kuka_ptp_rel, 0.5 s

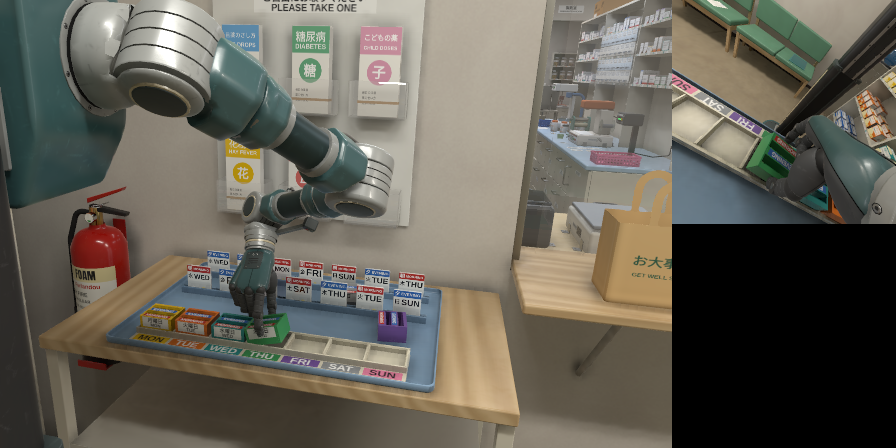R joints 55 35 -86 82 88 -100 -128, 392 -161 57, -2 -13 -99, -100 2 2, 35, tips 16 12 124, 15 80 125, 6 45 62, -10 43 56, -22 41 51. Torso joints 833. Base. Camera -476 -450 527, 94 17 -28, 19 -98 3

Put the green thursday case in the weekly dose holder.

PTP_REL {A1 -1.96, A2 2.92, A3 2.18, A4 -0.64, A5 2.02, A6 3.25, A7 -7.76}
GRIP(19.5)
